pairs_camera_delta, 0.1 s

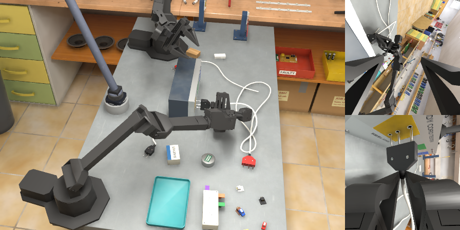R 162 -36 1529, -18 -29 94, 6 -96 -29, 8. L 73 -246 1478, 67 72 -20, 49 -62 -61, 66. Camera 1107, -1 -72 -69

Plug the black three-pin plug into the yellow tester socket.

R: position x=-1 y=+1 z=+1 rotation rx=+0.0 ry=-0.2 rz=-0.3 grip=-4 | L: position x=+0 y=+0 z=+0 rotation rx=-0.1 ry=+0.1 rz=+0.0 grip=-1
